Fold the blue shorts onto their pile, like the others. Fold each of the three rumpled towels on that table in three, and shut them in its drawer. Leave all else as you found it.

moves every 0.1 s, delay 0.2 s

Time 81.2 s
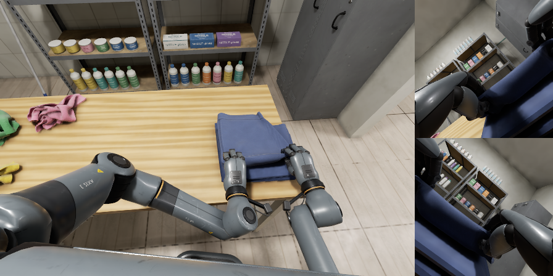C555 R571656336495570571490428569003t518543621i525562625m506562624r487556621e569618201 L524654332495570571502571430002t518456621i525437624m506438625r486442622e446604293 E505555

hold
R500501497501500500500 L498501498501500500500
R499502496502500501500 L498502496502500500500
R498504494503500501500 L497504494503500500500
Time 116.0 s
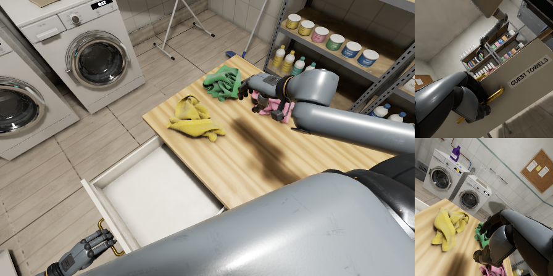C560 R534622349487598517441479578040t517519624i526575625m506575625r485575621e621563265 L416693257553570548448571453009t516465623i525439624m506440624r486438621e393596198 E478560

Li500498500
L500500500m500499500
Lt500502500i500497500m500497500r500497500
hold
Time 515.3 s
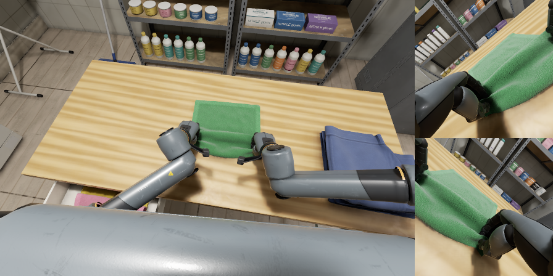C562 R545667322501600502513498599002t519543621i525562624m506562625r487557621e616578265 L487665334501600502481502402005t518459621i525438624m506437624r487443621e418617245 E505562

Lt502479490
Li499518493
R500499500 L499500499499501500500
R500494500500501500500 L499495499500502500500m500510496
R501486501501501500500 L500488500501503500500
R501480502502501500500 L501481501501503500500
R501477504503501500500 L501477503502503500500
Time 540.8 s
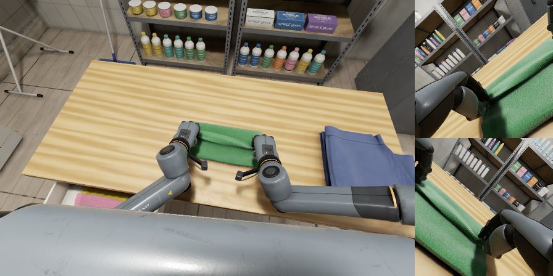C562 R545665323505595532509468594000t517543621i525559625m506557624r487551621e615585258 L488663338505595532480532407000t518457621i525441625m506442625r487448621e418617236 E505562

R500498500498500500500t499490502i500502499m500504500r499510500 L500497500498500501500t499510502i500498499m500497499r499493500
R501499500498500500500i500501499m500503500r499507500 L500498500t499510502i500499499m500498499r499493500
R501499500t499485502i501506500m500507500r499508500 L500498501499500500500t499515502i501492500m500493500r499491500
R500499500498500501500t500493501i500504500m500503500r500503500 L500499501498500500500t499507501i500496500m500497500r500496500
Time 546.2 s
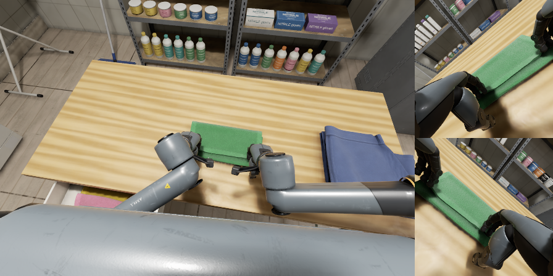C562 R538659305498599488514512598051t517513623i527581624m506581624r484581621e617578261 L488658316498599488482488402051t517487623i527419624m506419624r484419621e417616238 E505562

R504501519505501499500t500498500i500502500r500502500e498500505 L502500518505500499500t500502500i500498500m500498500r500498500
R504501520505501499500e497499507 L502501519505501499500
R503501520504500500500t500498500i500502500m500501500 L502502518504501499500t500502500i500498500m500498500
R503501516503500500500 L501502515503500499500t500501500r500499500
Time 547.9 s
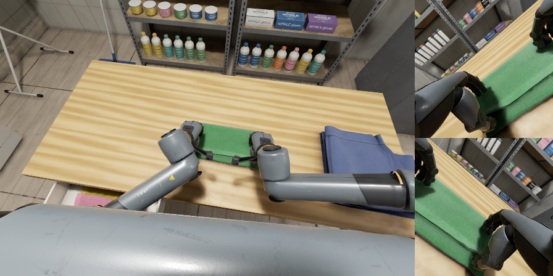C562 R542663319501600503517497598060t517509623i527585624m506584624r484585621e615581262 L490661330500600503480503402060t517491623i527415624m506415624r484415621e418617243 E505562

hold
L500500500500500500500
hold
R500501500i500500501m500501501 L500500500
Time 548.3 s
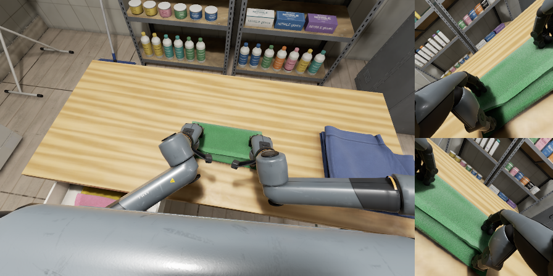C562 R542666319501600505518495598060t517509623i527585624m506585624r484585621e614583262 L490664331501600505479505402060t517491623i527415624m506415624r484415621e418617242 E505562

L500502500
R500502500 L500503500
L500503500
R500502500 L500503500
L500504500i500500501m500500501
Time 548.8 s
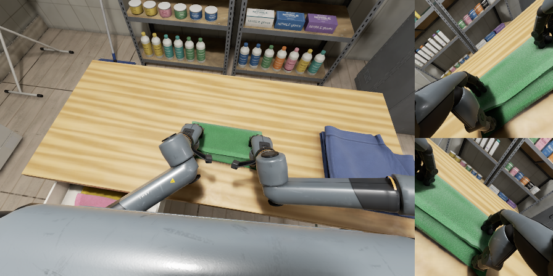C562 R542666319501600505518495598060t517509623i527585625m506585625r484585621e614583262 L490665331501600505479505402060t517491623i527415624m506415624r484415621e418617242 E505562

R500502500t500503501i500497500m500497500r500497500 L500503500t500498500i500502500r500504500
R500503500t500508500i500498500r500495500 Lt501493500i500504500m500502500r501506500
R500503499t501518498i500493499m500495499 L500503499t501484499i499509499m500504499
Rt502527495i499487498m500492498 Lt502474496i499515499m500508499r500504500
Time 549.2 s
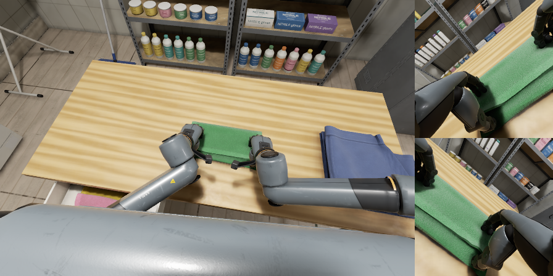C562 R542666319501600505518494598059t517509624i527584625m506585625r484584621e614583262 L490665331501600505479505402059t517491623i527416625m506415625r484417621e418617242 E505562

R500502498t502529493i499483498m500489498r500496500 L500503498t502471494i499518498m500510499r500504500
R500503498i499485498m500489499r501493500 L499503498i499516498m500510499r501506500
R500503498t500510498i499489499m500490500r501491500 L499503498i499512498m500509499r501509500
R500502498t500500501i500494499r501491500 L499503498t499500501i500506499m500507500r501509500
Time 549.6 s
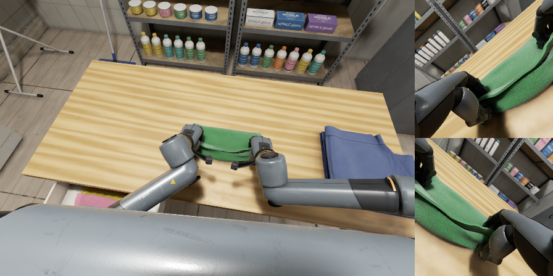C562 R542667318501600505518494598020t519537619i526572624m506576623r485579621e614583261 L490665330501600506479506402021t519464620i526430624m506423623r485422621e418617242 E505562

R500502497t499497502i500496500m500494500r501492500 L499504497t499503502i500504500r501508500
R501503497t499495502i500498500m500496500r501494500 Lt499506503i500502500m500503501
Rt499497502r500496500 Lt499503502i500503500m500503501r500504500
R501504498t499498502r500497499 L499504497t499502501r500503500
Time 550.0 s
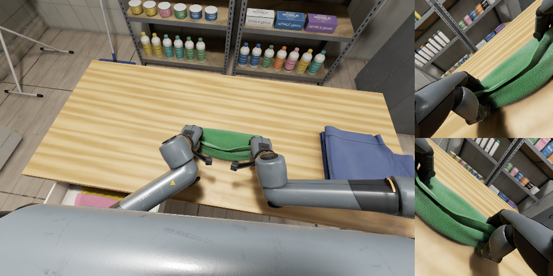C562 R542667318501600506518494598015t518537620i525568624m506569624r486568621e614584261 L490666330501600506479506402015t518463620i525433624m506430623r486432621e418617241 E505562

R501504497t500504499i500495499m500496499 Lt500495498i499506499m500504499r500503500
R501503497t501509497i499493498m500495499r500498500 L499504497t501493498i499507499m500505499r500503500
R501503497t502517494i499488497m500492499r500498500 Lt501486495i499511497m500506498
R500503497t502518493i499487497m500492498 L498504497t502483494i499512497m500507499
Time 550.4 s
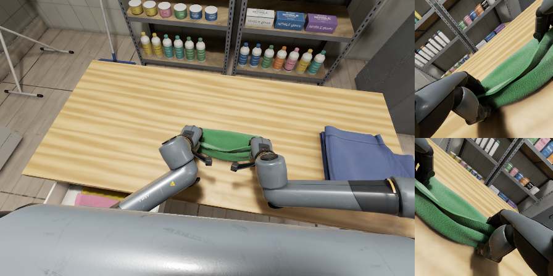C562 R542667317501600506518494598015t518536621i525567624m506568623r486565621e614584261 L490666330501600506479506402014t518465621i525435624m506432623r486436621e418617241 E505562

Rt502518493m500492498r500498500 Lt502481492i499513496m500507498r500502500
R501504497t502518492i499487496m500491497r500498500 Li499513496m500507499
R501504497t502519492i499487496m500491498r500497500 L499504497t502481492i499514495m500508498r500502500
R501503497m500491498 Lr500502500
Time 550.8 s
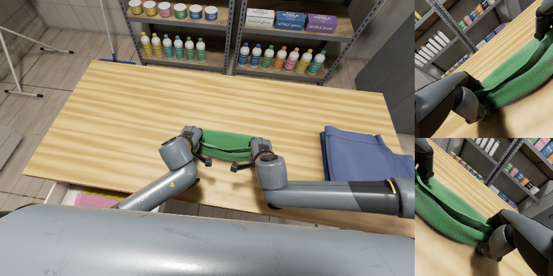C562 R541667317501600506518494598010t518539621i525564624m506566624r486563621e614584261 L490666329501600506479506402009t517461621i525437624m506435623r486438621e417617240 E505562

R501503497i499486496m500490498 L499504497t503481492i499515495
Rt503520491m500490497r500498500 Lt503480492m500508498r500502500
R501504497r500498500
Ri499486495m500490497r500498500 L498504498i499516495
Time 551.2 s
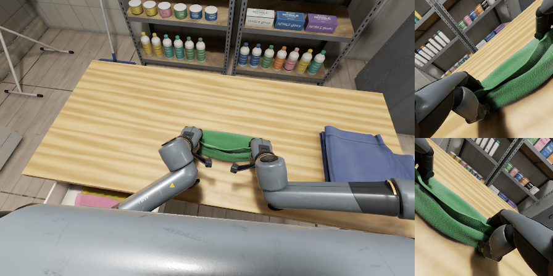C562 R541667316501600506518494598009t517539621i525564624m506565624r486561621e614584261 L490666328501600506479506402008t518461621i525437624m506435623r486439621e418617240 E505562

R501503498t503521491 Lt502480491m500509497r500502499
hold
Ri499485495m500490497r500498500 Lt503479491
Lr500502500
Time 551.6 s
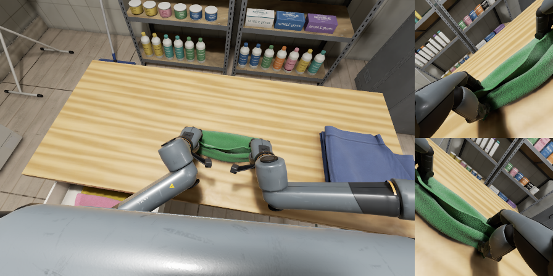C562 R541667316501600506518494598009t518539621i525563624m506564624r486560621e614584260 L490665328501600506479506402008t517461621i525437624m506435624r486440621e417617240 E505562

Li499516494
Li499517494m500509497
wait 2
R501498499 L499500499
R501492498 L499494499
R501485499t503522490m500490496 L499486499m500509497
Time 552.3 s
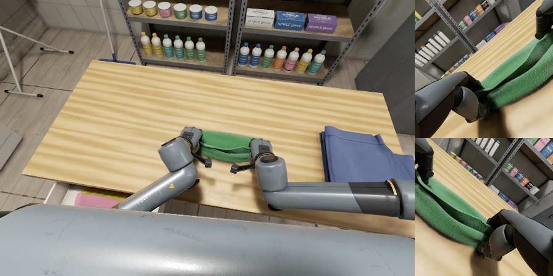C562 R541667316501600506518494598008t518539621i525563624m506564625r486559622e614584260 L490665328501600506479506402008t518461621i525437624m506436624r486441621e417617240 E505562

R500479500 L500478500t503478490m500509497
R500475500 L500474500
R498473500500502500500e504490503 L499473502500502500500m500509497r500501500
R495474501500505500500e499495508 L497475506500505500500
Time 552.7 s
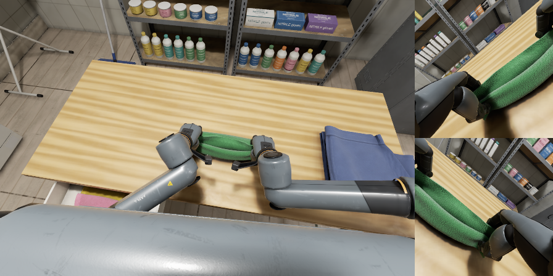C562 R541659315501600505518495598008t518539621i525563624m506563624r486559622e616581260 L490658328501600505479505402008t518461622i525438624m506436624r486442621e417617240 E505562

R490477503500508500500 L493477512500508500500
R484479503500510500500 L489478518500510500500m500509497
R479479504500510500500 L486479523500510500500
R477481504500510499500 L484481526500510500500i499517494
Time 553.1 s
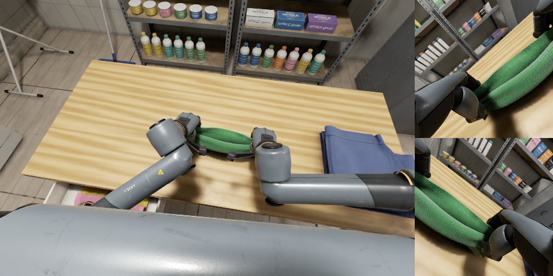C562 R539649316501600505525495597008t517539621i525563624m506563624r486559622e616579262 L488648330501600505472505404008t518461622i525438624m506436624r486442621e414615244 E505562

R476484505500510499500 L484484526500510500500
R475486505500511500500e471517521 L485486526500511500500t502477490r500501500
R475488505500512500500e468516521 L485487526500511500500m500509497
R474489505500512500500r500499499 L485489526500512500500
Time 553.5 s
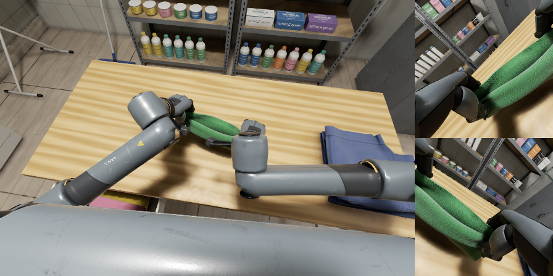C562 R528640318502600505541495591007t516539621i525562624m506563624r486559622e606587270 L481640342502600504455505411008t518462622i525438624m506437624r487443621e407610254 E505562

R472490506499512500500e462513522 L485491526500513500500i499518494
R471492506499512500500e466481544 L486493526500513499500r500501500
R472496506500512500500i499486495e468455556 L487495525500512499500m500509496
R473498507500513500500e464454548 L487498524500512500500t502476489m500510496
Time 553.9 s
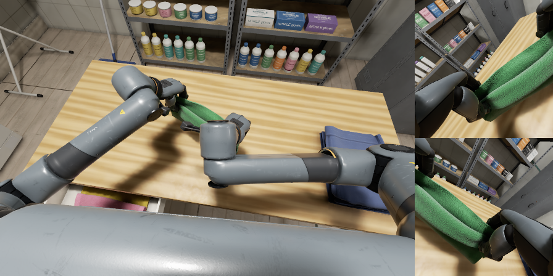C562 R516636321503600503557496582007t516539621i525562624m506563624r486559621e591594279 L475635353502600504439504421007t519462622i525438625m506437625r487443621e401603264 E505562

R473499507500513500500e460466534 L487500523500512500500
R474499506500512500500e462477523 L488499521501511500500
R476499506499511500500e467485515 L490499519501510500500r500501500
R482499504499508500500e475490509 L493499515500508500500
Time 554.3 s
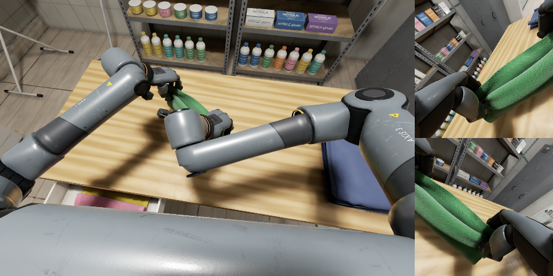C562 R505635324504600504572494569007t515539621i525562624m506563624r486559621e575577299 L470634363503600503426505433007t519462622i525438625m506438624r487444621e398596272 E505562

R488499503500505500500m500490496e483494505 L496499510500506500500
R494500501500503501500e491497502 L498500505
R498500500 L499500501500501500500
hold
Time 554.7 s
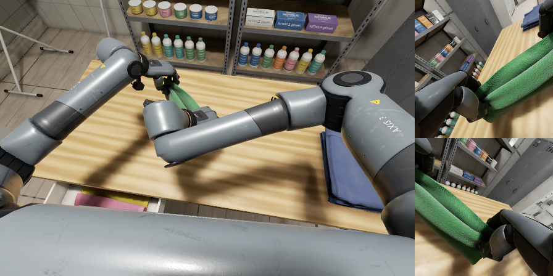C562 R497635326505600503579494561007t515539621i525562624m506563624r486559621e564572304 L467634369504600503419505442007t520462622i525438625m506438624r487445621e399593278 E505562

hold
Li498518493
B499500503
B497500511
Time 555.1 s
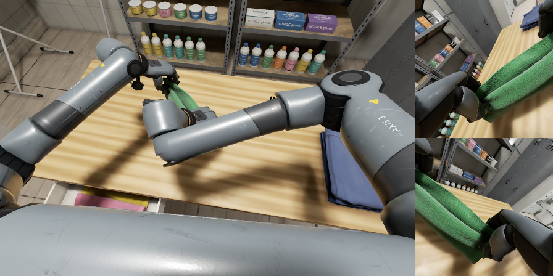C562 R497635326504600503579495561007t515539621i525562624m506563624r486559621e563572304 L467634369504600503419505442007t520462622i525438625m506438624r487445621e399593279 E505562

B494500523
R499499498 B491500536
R498499498 L498499498 B488499547
B485499555
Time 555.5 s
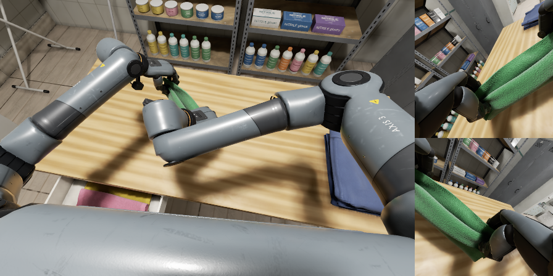C562 R497635326504600503579495561007t515539621i525562624m506563624r486559621e563572304 L467634369504600503419505442007t520462622i525438625m506438624r487445621e398593278 E505562

L498499499 B483499562
Ri499486495 B482499567
R500499499 B481499573
B480498577
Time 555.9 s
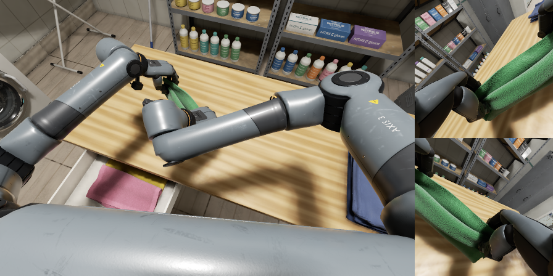C562 R497635326504600503579495561007t516539621i525562624m506563624r486559621e563572304 L467634369504600503419505442007t519462622i525438625m506438624r487445621e399593278 E505562

Rr500499500 L499500500 B479498579
B479498578
R500500499 L500499499 B479498575
Lt503475489 B480498573
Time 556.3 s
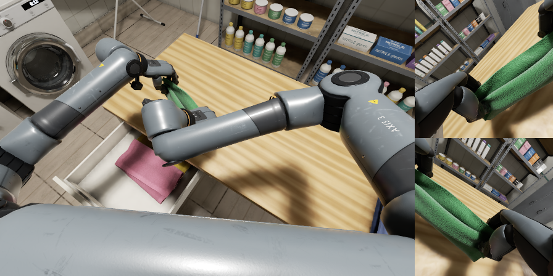C562 R497635326504600503579495561007t517539621i525562624m506563624r486558621e563572304 L467634369504600503419505442007t518462622i525439625m506438625r487445622e398593278 E505562

B482499567
L501500500 B484499560
B485499553
B488499545
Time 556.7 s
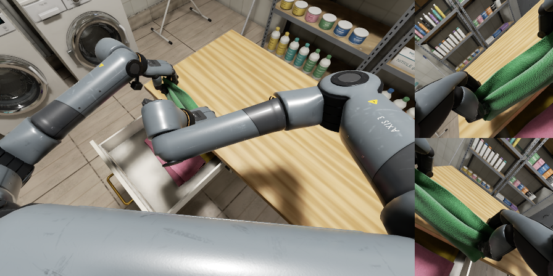C562 R497635326504600503579495561007t517539621i525562624m506563624r486558621e563572305 L467634369504600503419505442007t517462622i525439625m506438625r487444622e398593279 E505562

L502500500 B491499534
R502500500 B494499523
B496499513
R502500501 L502500501
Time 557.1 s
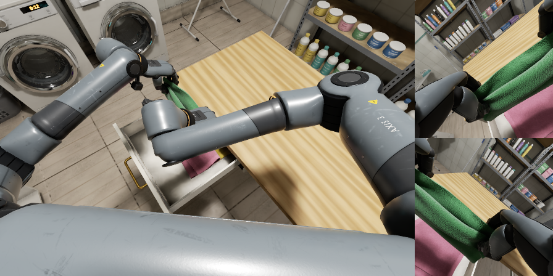C562 R497635326504600503579495561007t518539621i525562624m506563624r486558621e564572305 L467634370504600503418505442007t516462622i525439625m506437625r487444622e399593280 E505562

hold
hold
hold
hold
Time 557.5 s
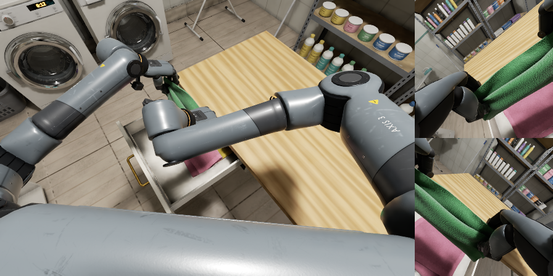C562 R497635326504600503579495561007t518539621i525562624m506563624r486558621e563572304 L467634369504600503418505442007t516462622i525439625m506437625r487444622e398593278 E505562

B500500500
hold
hold
hold
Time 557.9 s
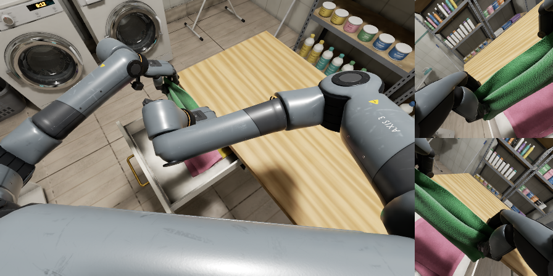C562 R497635326504600503579495561007t518539621i525562624m506563624r486558621e563572304 L467634369504600503418505442007t516462622i525439625m506437625r487444622e399593278 E505562

R500503500e498498501 L500503500
R500507500501500499500e496495502 L500506499501500499500
R500511500501501498500e492493503 L500511499501500498500
R500514500502501498500e491497502 L500514500502500497500
R501517500502501497500 L500518500502500497500
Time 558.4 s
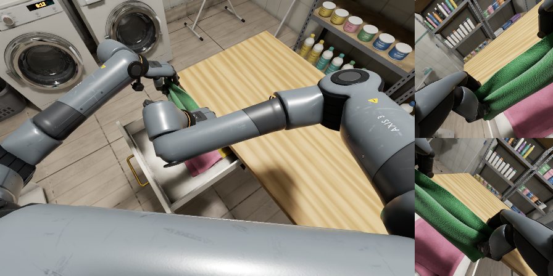C562 R497637326505600504579494561007t518539621i525562624m506563624r486558621e562571305 L467636369504600503418506442007t516462622i525439625m506437625r487444622e399593278 E505562

R501520500502502497500 L500519500502501497500
R501521500503502497500 L500520499503501497500
R501521500503501497500 L500521499503500497500
R500521500502501497500 L500521500502500497500i499518493
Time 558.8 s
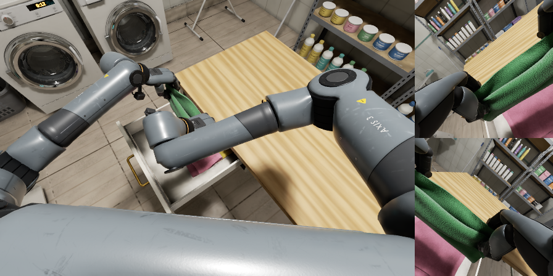C562 R497644326509599506580489558007t518539621i525563624m506563624r486558621e558572305 L467643369509599506418511443007t516461622i525439625m506437625r487444622e400596276 E505562

R500521500502501497500 L500521500502500497500t504476489
R501521500503501497500e488508496 L500520500503500496500
R500521500503501497500 L500521499503500496500
R500520500502500497500e489514492 L499521499503500497500
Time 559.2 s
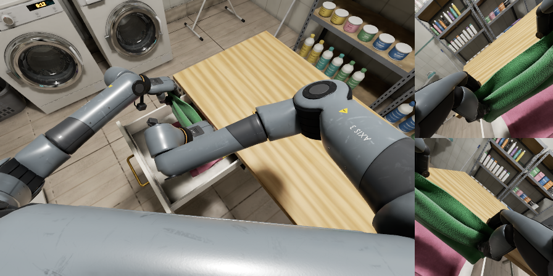C562 R498653327514599509581483556007t518540621i525563624m506563625r486558621e554577303 L468652370514599509419516444007t516461622i525439625m506437625r487444622e401599273 E505562

R500521499502500497500 L500521499503500497500
R501521499503500496500m500490496 L500521500503500497500
R500521500503500496500 L500521500502500497500
R499521500 L499521499501500497500
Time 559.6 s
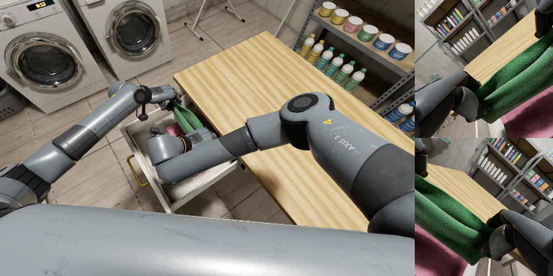C562 R498663327519597513580477555007t518540621i525563624m506563625r486558621e549582299 L468661370519597514420523445007t516461622i525439625m506437625r487444622e404602271 E505562

R498521499 L498521498
R498520497500499501500r500499500 L497520498500500501500
R495518496499499502500 L495518496499500503500
R492516494497500504500e499515489 L492515494497500504500
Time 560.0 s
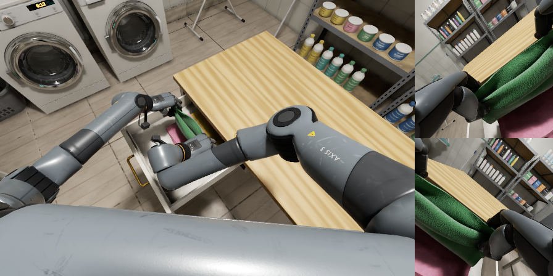C562 R498672327523596515579473554007t518540621i525563624m506563625r486558621e543587295 L468671369523596515421528446007t516461622i525438625m506437625r487444622e407604271 E505562

R488513492496500506500e502517487 L489513492496500506500
R488512490495500507500e504516488 L487512490495500507500
R487511490495500508500e504514489 L486511490495500508500
R487510491495500508500e503514488 L486511490495500508500
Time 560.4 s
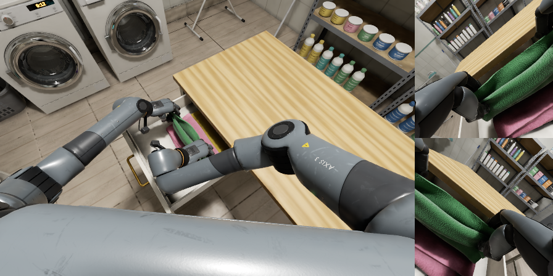C562 R494679324517598511581480556007t518540621i525563624m506563625r487557621e542593291 L464678367517598512419520445007t516461622i525439625m506437625r487444622e407605271 E505562

R487510491495500508500t503522490e502513488 L487511490495500507500
R487511490496500507500e499510490 L487511491495500506500r500501499
R486512491496500507500i499485495 L487511490495500507500
R486512491495500507500 L487511490495500507500
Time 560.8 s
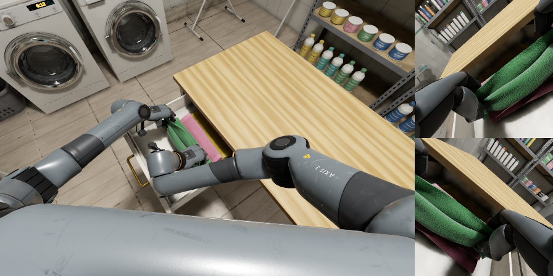C562 R488684320506600503582493557007t518539621i525562624m506563625r487557621e543599286 L458683363506600504418507443007t516461622i525439625m506437625r487444622e406604270 E505562

R487512491495500507500 L487512491495500507500
R489512492496500507500t503523490 L489512493496500506500t504475489
R493511494497500505500 L492511494496500505500
R496509496498500503500i499485495m500490497 L496509497
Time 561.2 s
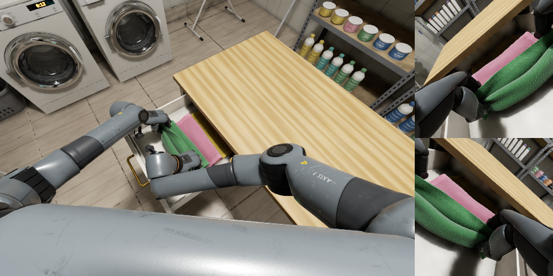C562 R482690315496600496582506556007t518539622i525562624m506562624r487557621e541602283 L451688358495600497418494443007t516462622i525439625m506438625r487445621e405604271 E505562

R497507498499500502500r500499500 L498507499499500502500
R498504499t503524489 L499505499
Rt503525489m500490496
Rr500499500
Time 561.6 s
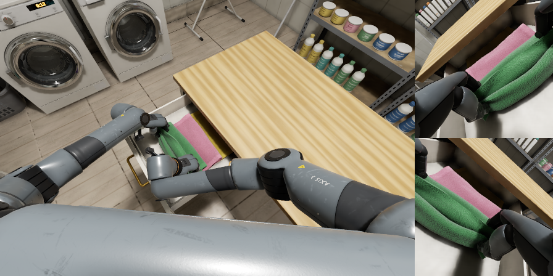C562 R479694314490599493582512556007t517538622i525561624m506562625r487557621e540603281 L449693357490599493418488443007t516462622i525440625m506438624r487445621e406604272 E505562

Ri499485494
hold
Rt502521491i499487495m500491496 Lt503479491i499515494m500509497
R500500500499499501500t502518493i499489496m500492497 L500499499499500501500t503483494i499513496m500508498
Rt502516494i499490497 L499500499t502485494i499511496m500507498
R500500500499500502500t500508497i499494498m500495498r500502500 Lt502492498i499507498m500505499r500498500
